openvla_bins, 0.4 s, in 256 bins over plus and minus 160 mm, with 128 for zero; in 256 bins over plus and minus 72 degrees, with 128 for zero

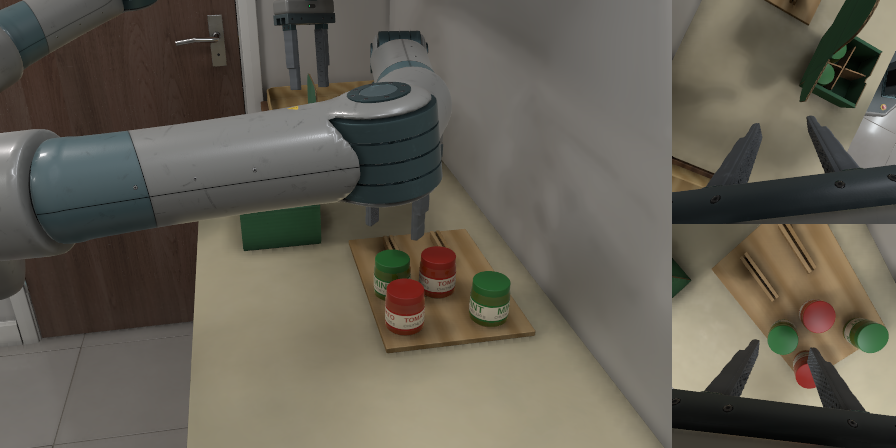R 91 -1 1044, 2 88 47, 81 27 -53, 71. L -55 -296 1409, 7 97 24, -72 21 -66, 66. Base. Camera 1455, -2 -88 -47

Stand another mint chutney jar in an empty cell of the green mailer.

128 137 134 128 128 127 142 128 128 128 128 128 128 132 128 128 128
